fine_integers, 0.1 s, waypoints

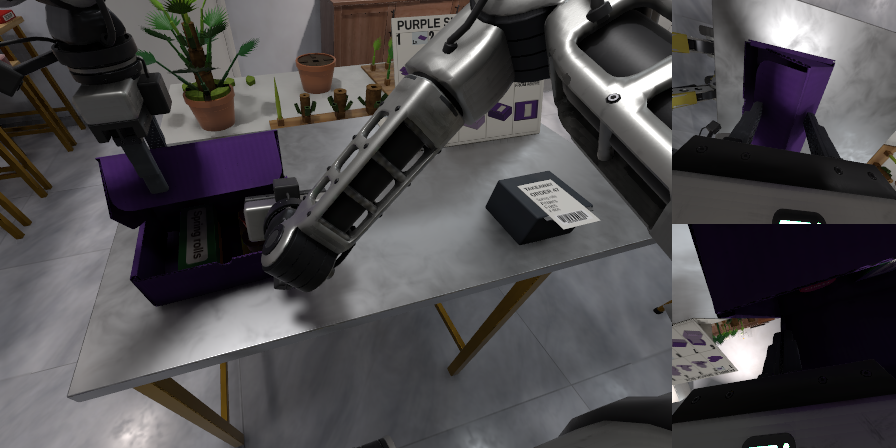R 502 -48 117, 93 -4 -36, 6 100 4, 2. L 502 111 197, 0 0 -100, 100 0 0, 59. Base. Camera 116 -23 437, 66 -20 -73, -28 -96 0
50172,-4794,11711,796,19361,13,201,50150,11055,19663,-22252,-22175,61,5859,0,0,0

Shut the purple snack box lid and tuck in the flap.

50173,-4787,11704,812,19355,-20,2158,50231,11186,19389,-22136,-22287,-10,5827,3,-4,0
